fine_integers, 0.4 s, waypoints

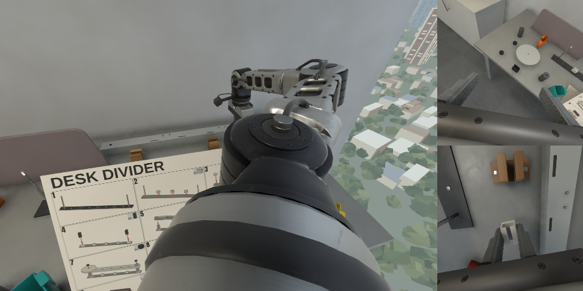R 149 -711 837, 0 0 -100, 61 -80 1, 23. L 472 249 1126, 62 -36 -70, -50 -87 0, 110. Base. Head -75 38. Camera 62 -83 1252, 20 -76 -62, -97 -26 0
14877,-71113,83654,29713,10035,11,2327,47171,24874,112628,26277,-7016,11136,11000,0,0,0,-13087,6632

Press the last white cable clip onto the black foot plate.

20657,-63934,83956,30024,9252,-60,1336,47185,24889,112598,26273,-7011,11129,11000,0,1,-3,-13084,6632
